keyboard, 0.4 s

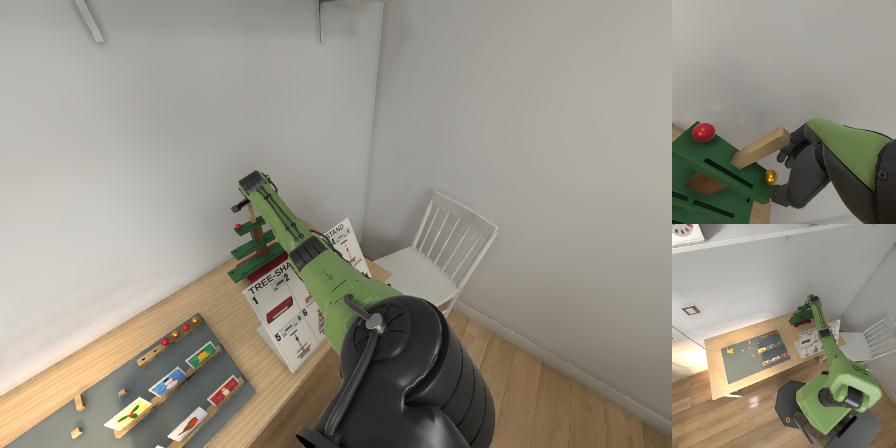R -268 481 695, 17 93 31, -58 -16 80, 32, tips 15 22 124, 24 69 125, 7 69 126, -10 40 66. Base. Head -60 39. Camera 756, 0 63 78, 100 0 0

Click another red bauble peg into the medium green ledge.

> d23 r49 s26 k1 e2 l3 x2 thumb -1 2 0
